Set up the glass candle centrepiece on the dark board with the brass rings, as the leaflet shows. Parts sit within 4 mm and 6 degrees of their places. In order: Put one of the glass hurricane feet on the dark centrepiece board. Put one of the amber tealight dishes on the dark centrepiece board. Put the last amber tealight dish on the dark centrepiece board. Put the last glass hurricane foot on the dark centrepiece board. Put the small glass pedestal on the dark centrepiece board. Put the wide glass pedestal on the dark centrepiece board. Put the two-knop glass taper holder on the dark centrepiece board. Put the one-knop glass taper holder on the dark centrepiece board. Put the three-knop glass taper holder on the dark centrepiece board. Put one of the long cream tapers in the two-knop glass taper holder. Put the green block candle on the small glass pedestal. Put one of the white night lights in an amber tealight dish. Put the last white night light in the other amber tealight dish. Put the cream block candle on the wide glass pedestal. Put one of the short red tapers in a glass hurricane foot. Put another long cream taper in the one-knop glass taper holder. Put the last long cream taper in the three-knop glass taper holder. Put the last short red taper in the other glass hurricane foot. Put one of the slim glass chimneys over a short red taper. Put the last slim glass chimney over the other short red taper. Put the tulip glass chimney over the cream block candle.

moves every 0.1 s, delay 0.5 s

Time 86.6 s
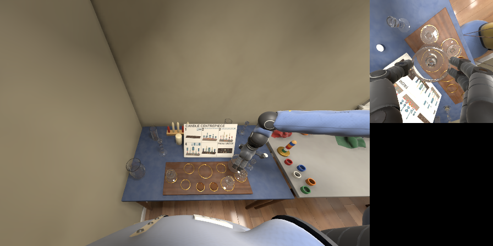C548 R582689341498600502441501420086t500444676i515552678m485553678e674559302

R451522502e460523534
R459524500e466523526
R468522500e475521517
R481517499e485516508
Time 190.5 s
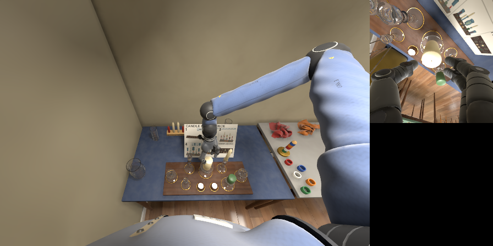C548 R535684344512598486578500563062t500457677i515542678m485542678e615543359

R469493533501518501500t500503499i500498499m500498499
R473494529502518501500t500508499i500494499m500494499
R477496525502518501500t500498501i500501500m500501500e490502504
R479496522502519500500t500497501m500501501e491504504
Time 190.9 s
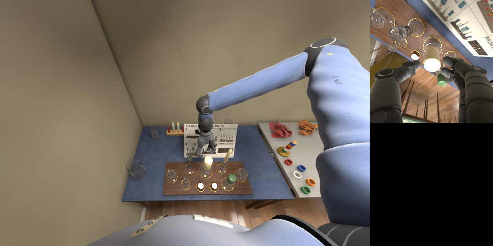C548 R528680352510598485582500557050t500463677i515535678m485535678e612540360

R480497520502519500500e494508503
R481498519502518500500e494509503
R482497519502518500500e495506503
R482497519502518501500
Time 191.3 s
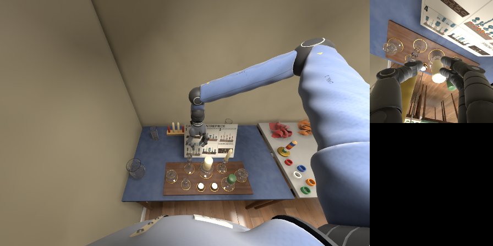C548 R516677365506599484594500535038t500470676i515531677m485531677e606541363

R482498517502518501500
R483499517502519500500
R483497516502519500500
R484498516501518500500
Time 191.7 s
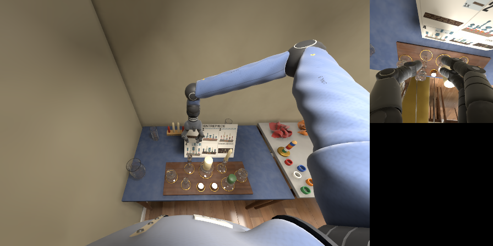C548 R508677374502599485600500509044t500466676i515533678m485533678e601543365

R485498515501518499500
R484498516502518499500
R484498516502518499500
R484498515502519500500
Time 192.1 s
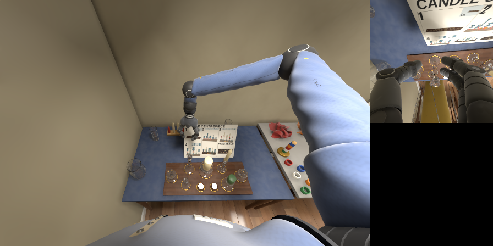C548 R501677382497599488598500481044t500466676i515533678m485533678e598546366

R484498515502519500500
R485498514501518499500
R485498515501518499500e487505504
R484498515502518499500e486503504
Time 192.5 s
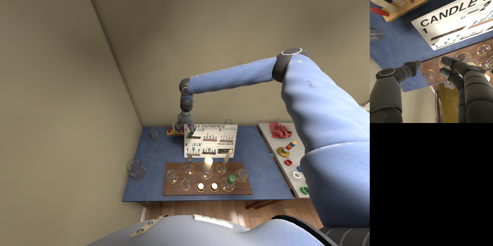C548 R495677389495599490590500456044t500466676i515533678m485533678e595549367

R485498516502518499500
R484498515501518499500
R485502515501518499500
R486503516501519499500
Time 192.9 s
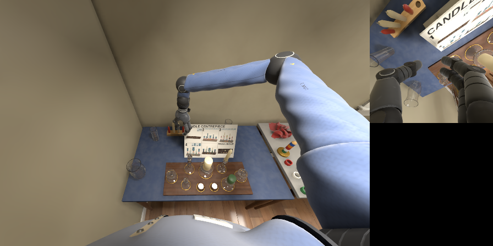C548 R489676396494600493575500434044t500466676i515533678m485533678e590552369

R485503517501519499500
R485503517501518499500
R485503517501518498500
R485503517501518498500
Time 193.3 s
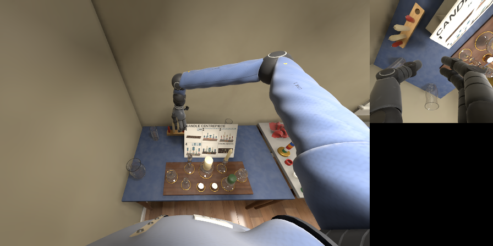C548 R483675403494600496555500416044t500466676i515533678m485533678e584553370

R484504518501518499500e474501504
R484505518501518499500e471494504
R484504519501519499500e470498504
R483505520501519499500e470509503
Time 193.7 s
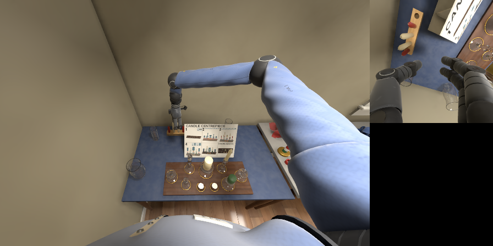C548 R477677411494600498530500405044t500466676i515533678m485533678e577557371

R483507521501518498500
R482509522500518498500
R481511524500518499500
R481515526501518499500
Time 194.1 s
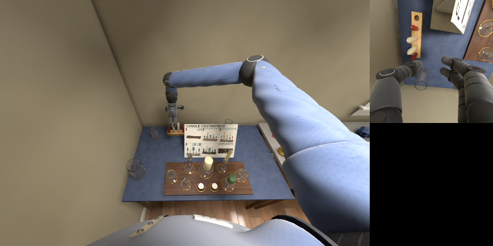C548 R471679419496600500504500400044t500466676i515533678m485533678e567557373

R483526526501518499500
R486537523501518499500
R493539515501513499500
R498535506501508499500
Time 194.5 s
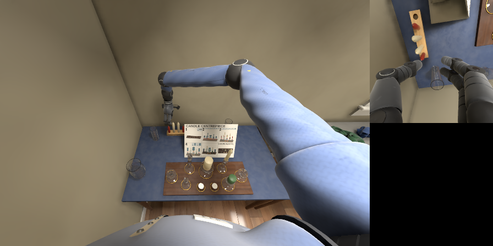C548 R464683428498600500477499403044t500466676i515533678m485533678e554561373

R501525501
R501516499
R501506499
hold
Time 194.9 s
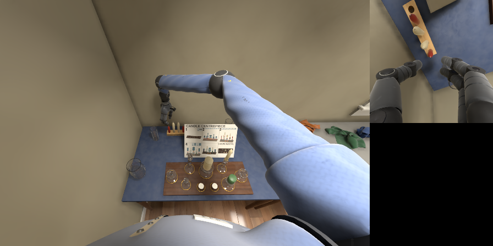C548 R458695439499600499452499412044t500466676i515533678m485533678e538571371

R499499498
hold
hold
hold
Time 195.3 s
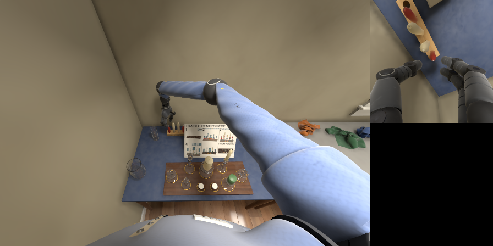C548 R459705440500600500448500414044t500466676i515533678m485533678e532579369

R500500499
hold
hold
R499499498
hold
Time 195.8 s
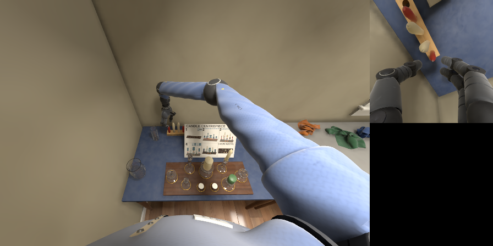C548 R459705440500600500449500414044t500466676i515533678m485533678e532580369

hold
R499506498500501500500t500504500i500497500m500495500
R499514497t500512500i500489500m500488500
R499524497t500512500m500488500
R499529498t500512500i500489500m500487500
R499530498t500505500i500489500m500494500
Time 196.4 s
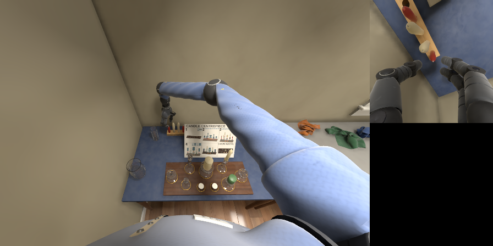C548 R459706440500600500449500414044t500466676i515533678m485533678e532580369

R500526498t500505500i500496500m500494499
R500518499t500504500i500496500m500496500
R499511498t500503499i500499500m500497499
R500505499t500506497i500495498m500495498
